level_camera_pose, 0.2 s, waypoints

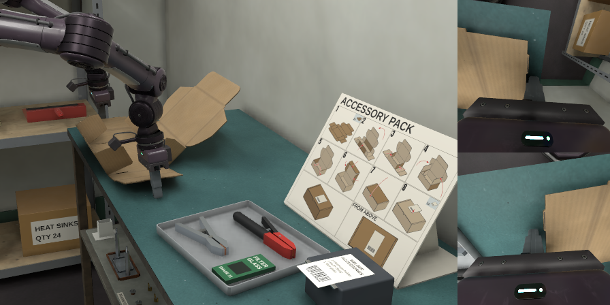R -170 646 1441, 11 99 -6, -39 10 92, 0. L -412 647 2012, 3 99 13, -39 -10 92, 0. Base. Camera 660, 0 35 94, 100 -1 0
R458662610511599494461510592000 L397662753503599513461490592000 B500500500

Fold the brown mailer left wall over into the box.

R457662613511599494461510592000 L398663751503599512461490592000
